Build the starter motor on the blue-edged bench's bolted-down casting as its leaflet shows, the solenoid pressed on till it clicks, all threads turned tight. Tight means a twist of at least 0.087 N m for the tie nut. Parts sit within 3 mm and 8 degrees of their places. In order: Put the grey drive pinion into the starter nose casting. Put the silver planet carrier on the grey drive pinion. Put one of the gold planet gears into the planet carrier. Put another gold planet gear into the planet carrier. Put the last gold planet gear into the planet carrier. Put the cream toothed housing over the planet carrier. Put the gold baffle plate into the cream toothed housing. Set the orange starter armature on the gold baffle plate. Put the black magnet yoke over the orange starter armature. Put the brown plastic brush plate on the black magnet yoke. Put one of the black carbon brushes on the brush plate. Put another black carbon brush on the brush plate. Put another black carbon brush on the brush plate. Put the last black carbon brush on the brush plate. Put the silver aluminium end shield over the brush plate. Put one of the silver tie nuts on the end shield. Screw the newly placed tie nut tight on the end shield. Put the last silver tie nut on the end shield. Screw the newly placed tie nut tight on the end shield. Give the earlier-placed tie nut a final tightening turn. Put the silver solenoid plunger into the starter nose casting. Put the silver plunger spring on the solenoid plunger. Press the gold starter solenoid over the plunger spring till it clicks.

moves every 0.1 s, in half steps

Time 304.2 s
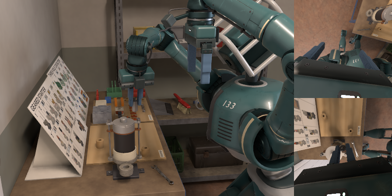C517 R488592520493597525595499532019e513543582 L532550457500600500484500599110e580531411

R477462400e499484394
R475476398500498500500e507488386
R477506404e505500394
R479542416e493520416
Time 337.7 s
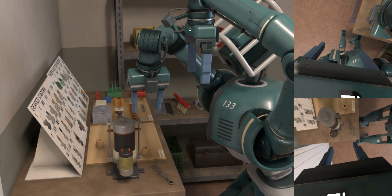C517 R501583483494597525597500523061e522539542 L532550457500600501484500599110e580531411

R524510486
R508518494
hold
hold
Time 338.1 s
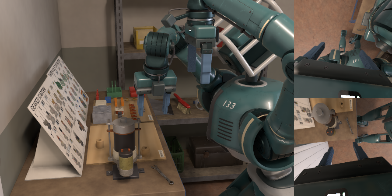C517 R504585481494597525597499523061e522539540 L532550457500600501484500599110e580531411

R500500500
hold
hold
hold
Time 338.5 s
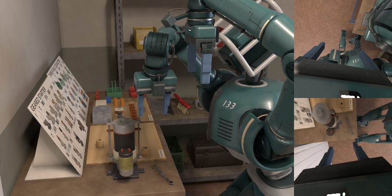C517 R504585481494597525597499523061e522539541 L532550457500600501484500599110e580531411

hold
hold
hold
hold
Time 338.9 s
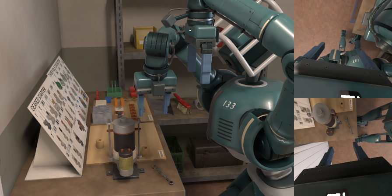C517 R504585481494597525597499523061e522539541 L532550457500600501484499599110e580531410

done
